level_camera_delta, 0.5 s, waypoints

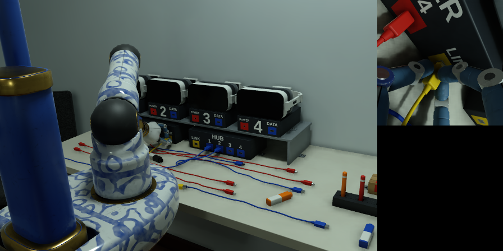R -130 582 1530, 51 52 69, 85 -42 -31, 10, tips 0 -17 145, 5 3 140, -13 10 146. Base. Camera 612, -2 33 94, 100 6 0

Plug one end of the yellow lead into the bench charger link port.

R497502493499500501505t500498499i502502500m498501500 B500500500
